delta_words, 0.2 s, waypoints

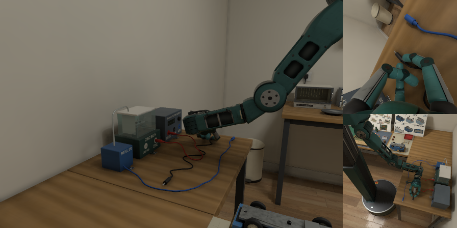R 175 329 981, 34 68 65, -31 73 -61, 25, tips 0 30 106, 14 8 152, -14 8 152. Base. Camera 354, 0 23 97, 100 1 0

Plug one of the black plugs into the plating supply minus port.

R right 2 down 11 away 3 tipaway 0 close 1t500500499i500500500m500500500 B501500500
